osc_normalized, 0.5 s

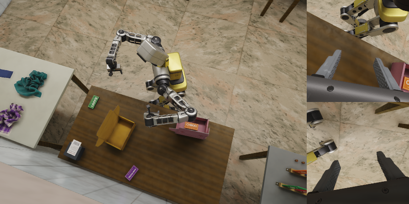R 429 -66 915, -1 0 -100, 100 -10 -1, 74. L 162 365 981, -18 -53 -83, -97 24 6, 66. Base. Camera 145 794 2440, 0 -33 -94, -99 15 -6

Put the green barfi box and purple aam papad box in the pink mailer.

[0.000, 0.000, 0.000, 0.000, 0.000, 0.000, -0.35, 0.000, 0.000, 0.000, 0.000, 0.000, 0.000, -0.20, 0.696, 0.027, 0.116]
